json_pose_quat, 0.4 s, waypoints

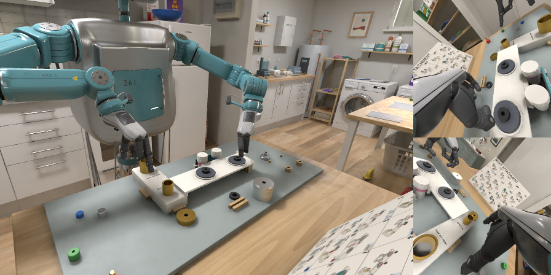R 402 -182 133, 4 1 -100, 99 14 4, 71, tips 15 -12 123, 15 103 125, 7 44 75. L 530 117 110, 0 -1 -100, -54 84 0, 25, tips 16 -20 106, 16 -76 110, 6 -44 72. Base. Camera 898 -439 436, -63 67 -39, 71 70 5
{"right": {"position": [0.402, -0.182, 0.133], "rotation": [0.013, 0.656, 0.754, 0.017], "gripper": 0.071, "thumb": [0.015, -0.012, 0.123], "index": [0.015, 0.103, 0.125], "middle": [0.007, 0.044, 0.075]}, "left": {"position": [0.530, 0.117, 0.110], "rotation": [0.002, 0.280, -0.960, 0.003], "gripper": 0.025, "thumb": [0.016, -0.020, 0.106], "index": [0.016, -0.076, 0.110], "middle": [0.006, -0.044, 0.072]}, "base": [0.000, 0.000, 0.000]}

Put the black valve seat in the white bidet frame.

{"right": {"position": [0.403, -0.278, 0.128], "rotation": [0.007, 0.615, 0.788, 0.008], "index": [0.015, 0.106, 0.124]}, "left": {"position": [0.579, 0.035, 0.058], "rotation": [0.000, 0.124, -0.992, 0.001], "thumb": [0.016, -0.019, 0.106], "index": [0.016, -0.075, 0.108], "middle": [0.006, -0.044, 0.075]}}
